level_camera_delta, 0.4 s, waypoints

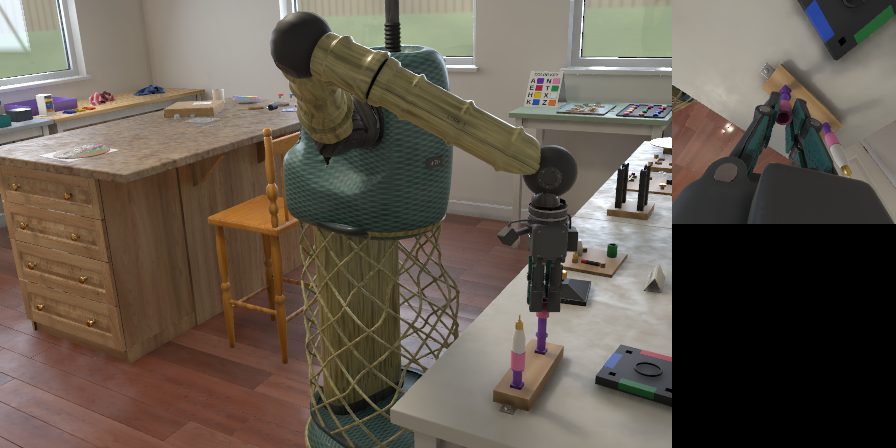R 340 528 1108, 0 100 0, -12 1 -99, 18. Base. Camera 655, -2 32 95, 100 5 0

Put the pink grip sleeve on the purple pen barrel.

R500504500500500500482 B500500500
